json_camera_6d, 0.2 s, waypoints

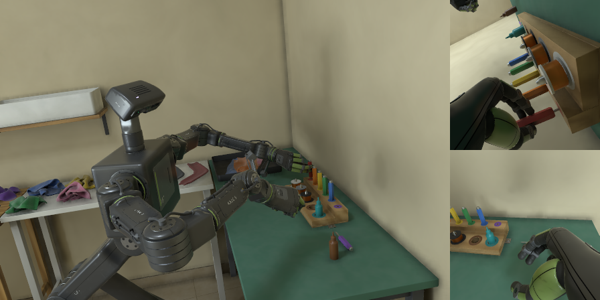R 182 172 1142, 12 55 83, 99 -10 -8, 35, tips 15 22 124, 24 72 126, 6 71 125, -10 40 66, -22 39 60. L 346 71 1570, 99 14 -2, 6 -26 96, 13, tips 15 -33 124, 24 -60 126, 7 -61 125, -10 -43 56, -22 -42 51. Base. Camera 663, -12 -95 -29
{"right": {"position": [0.182, 0.172, 1.142], "rotation": [-0.042, -0.829, 0.558, 0.991, -0.104, -0.080], "gripper": 0.035, "thumb": [0.015, 0.022, 0.124], "index": [0.024, 0.072, 0.126], "middle": [0.006, 0.071, 0.125], "ring": [-0.010, 0.040, 0.066], "little": [-0.022, 0.039, 0.060]}, "left": {"position": [0.346, 0.071, 1.570], "rotation": [-0.134, 0.955, 0.264, 0.056, -0.258, 0.964], "gripper": 0.013, "thumb": [0.015, -0.033, 0.124], "index": [0.024, -0.060, 0.126], "middle": [0.007, -0.061, 0.125], "ring": [-0.010, -0.043, 0.056], "little": [-0.022, -0.042, 0.051]}, "base": [0.000, 0.000, 0.000]}

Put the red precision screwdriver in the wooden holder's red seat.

{"right": {"position": [0.182, 0.172, 1.143], "rotation": [-0.042, -0.829, 0.557, 0.991, -0.104, -0.080], "gripper": 0.035, "thumb": [0.015, 0.022, 0.124], "index": [0.024, 0.072, 0.126], "middle": [0.006, 0.072, 0.125], "ring": [-0.010, 0.040, 0.066], "little": [-0.021, 0.039, 0.059]}, "left": {"position": [0.347, 0.077, 1.572], "rotation": [-0.135, 0.955, 0.263, 0.056, -0.258, 0.965], "gripper": 0.000, "thumb": [0.016, -0.048, 0.120], "index": [0.022, -0.051, 0.123], "middle": [0.005, -0.054, 0.122], "ring": [-0.010, -0.043, 0.056], "little": [-0.021, -0.041, 0.052]}, "base": [0.000, 0.000, 0.000]}
